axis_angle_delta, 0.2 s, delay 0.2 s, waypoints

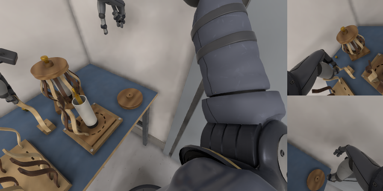R 625 -291 383, 0 0 -100, 34 -94 0, 72, tips 15 3 125, 24 90 126, 7 90 125, -10 40 66, -21 39 59. L 573 114 271, 8 0 -100, -100 0 -8, 0, tips 15 -38 124, 16 -52 126, 6 -45 63, -10 -43 56, -22 -42 51. Base. Camera 113 -48 569, 53 -42 -73, -62 -79 0

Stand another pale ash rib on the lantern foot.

right position: 0.0 0.0 0.0; rotation: 0.60 -0.36 0.71 0.3; thumb: 0.0 0.0 0.0; index: 0.0 0.0 0.0; middle: 0.0 0.0 0.0; ring: 0.0 0.0 0.0; little: 0.0 0.0 -0.1
left position: 1.5 -3.3 -0.4; rotation: 0.00 0.00 1.00 13.5; gripper: 0.0; thumb: 0.4 -1.9 -0.7; index: 0.4 1.9 -0.8; middle: 0.0 0.0 0.0; ring: 0.0 0.0 0.0; little: 0.0 0.0 0.0
base: 0.0 0.0 0.0
